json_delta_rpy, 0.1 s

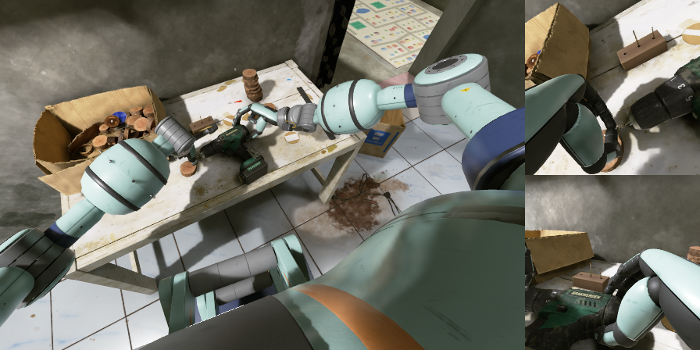R 619 -130 38, 9 69 -72, 89 27 37, 42, tips 16 14 124, 24 72 126, 6 71 125, -10 43 55. L 565 44 19, -9 -9 -99, -94 -33 12, 0, tips 17 -39 106, 19 -52 108, 7 -45 63, -10 -43 56. Camera 111 -23 596, 49 -17 -85, -33 -95 0

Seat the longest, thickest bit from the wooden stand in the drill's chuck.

{"right": {"position": {"x": 0.0, "y": -0.3, "z": -0.7}, "rotation": {"roll": -0.1, "pitch": 0.3, "yaw": 0.1}, "grip": 0.28}, "left": {"position": {"x": 0.3, "y": -1.3, "z": -0.1}}}
